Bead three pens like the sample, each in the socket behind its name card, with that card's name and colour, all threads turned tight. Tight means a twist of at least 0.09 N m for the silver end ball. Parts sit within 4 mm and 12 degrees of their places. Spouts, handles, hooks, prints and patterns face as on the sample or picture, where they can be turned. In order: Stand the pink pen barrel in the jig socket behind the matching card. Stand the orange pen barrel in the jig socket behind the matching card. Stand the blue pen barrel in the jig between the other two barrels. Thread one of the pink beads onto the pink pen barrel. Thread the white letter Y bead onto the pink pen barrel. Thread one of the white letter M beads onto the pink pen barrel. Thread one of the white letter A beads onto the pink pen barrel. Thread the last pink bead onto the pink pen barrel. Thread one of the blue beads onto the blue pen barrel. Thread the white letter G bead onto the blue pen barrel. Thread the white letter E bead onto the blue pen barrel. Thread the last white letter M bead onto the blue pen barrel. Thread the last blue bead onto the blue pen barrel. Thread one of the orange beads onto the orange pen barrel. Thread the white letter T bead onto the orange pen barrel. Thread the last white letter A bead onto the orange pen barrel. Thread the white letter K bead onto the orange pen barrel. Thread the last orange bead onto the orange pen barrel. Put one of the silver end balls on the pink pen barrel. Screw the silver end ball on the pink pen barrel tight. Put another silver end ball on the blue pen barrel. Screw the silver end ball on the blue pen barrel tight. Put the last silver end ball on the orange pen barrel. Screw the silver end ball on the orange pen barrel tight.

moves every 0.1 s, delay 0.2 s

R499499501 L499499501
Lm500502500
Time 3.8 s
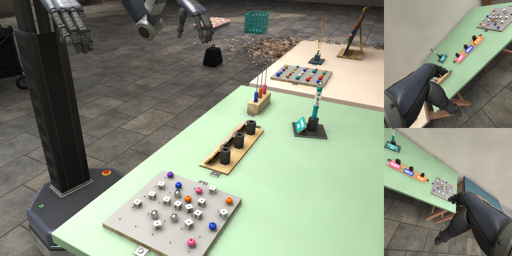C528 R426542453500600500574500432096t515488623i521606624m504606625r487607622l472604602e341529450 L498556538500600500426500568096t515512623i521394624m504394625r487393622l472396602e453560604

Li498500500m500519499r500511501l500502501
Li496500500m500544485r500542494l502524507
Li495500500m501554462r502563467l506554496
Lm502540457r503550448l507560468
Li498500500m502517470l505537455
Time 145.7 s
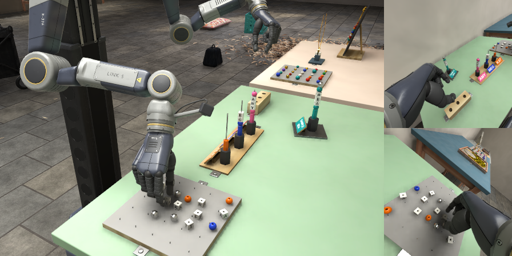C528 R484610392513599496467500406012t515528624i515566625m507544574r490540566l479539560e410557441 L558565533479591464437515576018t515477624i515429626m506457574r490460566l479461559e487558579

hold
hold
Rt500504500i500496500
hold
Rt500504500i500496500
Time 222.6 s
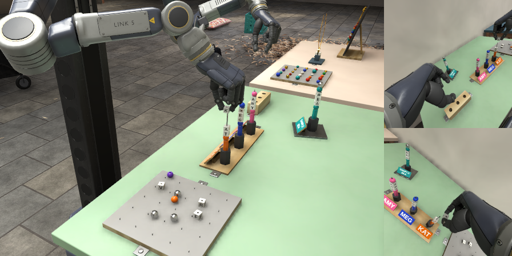C528 R521575433505599513594500466004t515532624i516558626m506544571r490541563l478540558e419533411 L558564533479591464437515576018t515477624i515429626m506457574r490460566l479461559e487558580

R499505503
R499506501
R499506500
R499507501
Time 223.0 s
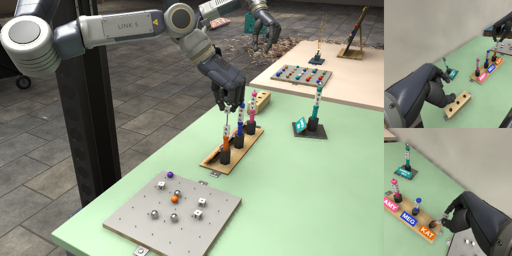C528 R521576435505599513593500464004t515532624i516558626m506544571r490541563l478540558e419534412 L558565533479591464437515576018t515477624i515429626m506457574r490460566l479461559e487558580

R499509500
R499511500
R499512500
R499511501
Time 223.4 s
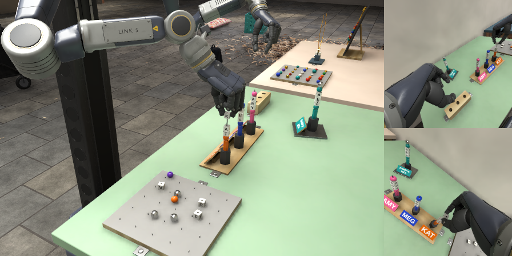C528 R521580435505599513593500464004t515532624i516558626m506544571r490541563l478540558e419535413 L558565533479591464437515576018t515477624i515429626m506457574r490460566l479461559e487558580

R499508500
R499505500
R499503500
hold
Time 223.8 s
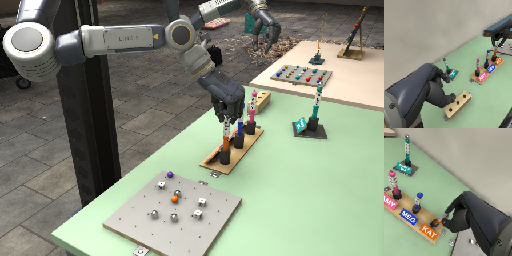C528 R521585435505599513593500464004t515532624i516558626m506544571r490541563l478540558e418537414 L558565533479591464437515576018t515477624i515429626m506457574r490460566l479461559e487558580

hold
hold
Rt501502500i500498500
Rt500501500i500499500
Rt500498500i500501500
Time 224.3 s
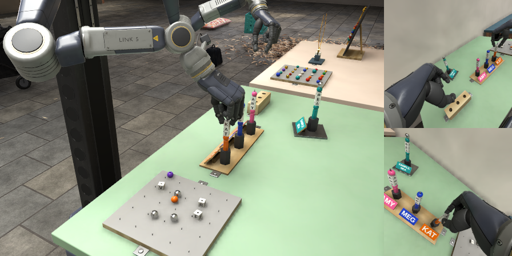C528 R521585435505599513593500464004t515532624i516558626m506544571r490541563l478540558e418538415 L558565533479591464437515576018t515477624i515429626m506457574r490460566l479461559e487558580

Rt500497500i500503500
Rt500496500i499505500
Rt500496500i499507500m500500501r500500501
Rt500499500m500500502r500500502l500500501
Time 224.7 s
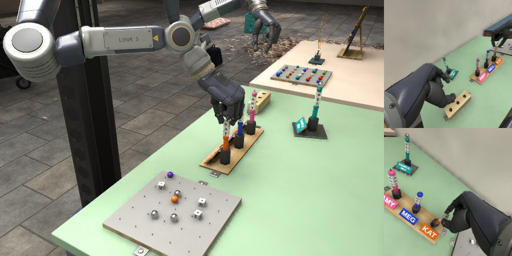C528 R521585435505599513593500464006t515530625i516559626m506544571r490541563l478540558e418538415 L558565533479591464437515576018t515477624i515429626m506457574r490460566l479461559e487558580

hold
Rm500500502
Rt500501500r500499501
R499495501l501499501
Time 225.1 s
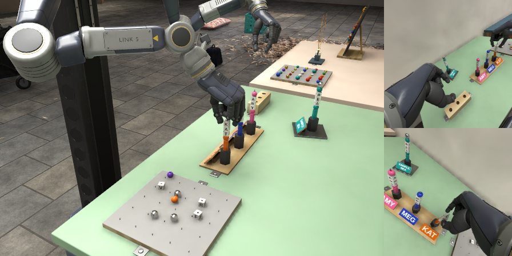C528 R521585435505599513593500464012t515528625i515565626m506544573r490541565l478540558e418538415 L558565533479591464437515576018t515477624i515429626m506457574r490460566l479461559e487558580

R499488501e502493495
R497479498498499500500e502488491
R493471493494497501500e502484487
R486474485491496502500e495483487
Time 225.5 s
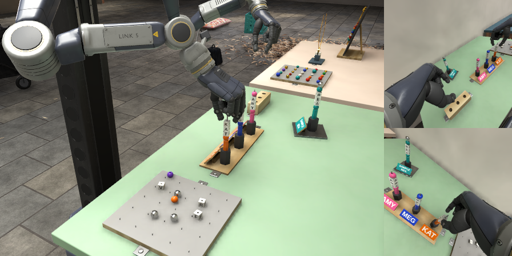C528 R521582435505599513594500465011t515528625i515566626m506544574r490540566l479539559e418536414 L558564533479591464437515576018t515477624i515429626m506457574r490460566l479461559e487558579

R477487473488495503500e482485489
R470502466486494503500e472488492
R468513463486494503500e468491495
R469520464486494503500
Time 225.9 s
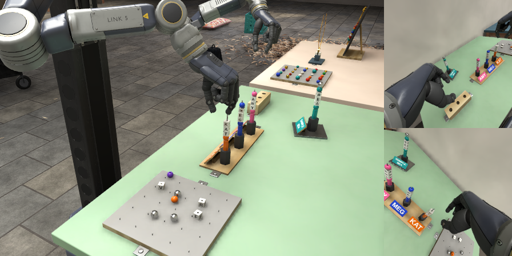C528 R514574426501600497596498471011t515528625i515566626m506544574r490540566l479539559e415530409 L558565534479591464437515576018t515477624i515429626m506457574r490460566l479461559e487558579

R470524465485493504500
R471528467485493504500
R472530468485494503500
R474534471485494503500e481503508
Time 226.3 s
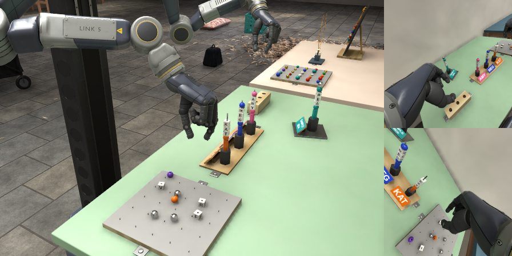C528 R501583409498597476598497481011t515528625i515566626m506544574r490540566l479539559e401527408 L558564533479591464437515576018t515477624i515429626m506457574r490460566l479461559e487558579

R477538474486494503500
R483537481488495503500
R490531491491496502500
R496521497494497501500
